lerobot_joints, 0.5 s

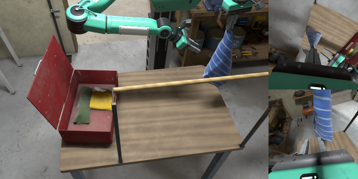R joints 84 45 -97 128 -103 29 2, 448 14 348, 10 81 -57, 99 -12 0, 32. L joints 108 34 -86 109 108 -98 85, 507 109 500, 0 0 -100, 15 -99 0, 2. Torso joints 809. Base. Camera 1270 -420 1091, -63 10 -77, 16 99 0
{"right_j1.pos": 83.8, "right_j2.pos": 44.9, "right_j3.pos": -97.3, "right_j4.pos": 128.2, "right_j5.pos": -102.8, "right_j6.pos": 28.5, "right_j7.pos": 2.5, "right_grip.pos": 29, "left_j1.pos": 107.6, "left_j2.pos": 34.3, "left_j3.pos": -86.4, "left_j4.pos": 108.9, "left_j5.pos": 107.8, "left_j6.pos": -98.0, "left_j7.pos": 84.8, "left_grip.pos": 2, "t1.pos": 809.1, "forward.pos": 0.0, "left.pos": 0.0, "turn_left.pos": 0.0}

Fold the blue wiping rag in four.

{"right_j1.pos": 79.6, "right_j2.pos": 36.2, "right_j3.pos": -94.9, "right_j4.pos": 125.2, "right_j5.pos": -116.6, "right_j6.pos": 31.9, "right_j7.pos": 15.9, "right_grip.pos": 20, "left_j1.pos": 107.6, "left_j2.pos": 34.4, "left_j3.pos": -86.4, "left_j4.pos": 109.0, "left_j5.pos": 107.8, "left_j6.pos": -97.9, "left_j7.pos": 84.9, "left_grip.pos": 2, "t1.pos": 809.9, "forward.pos": 0.0, "left.pos": 0.0, "turn_left.pos": 0.0}
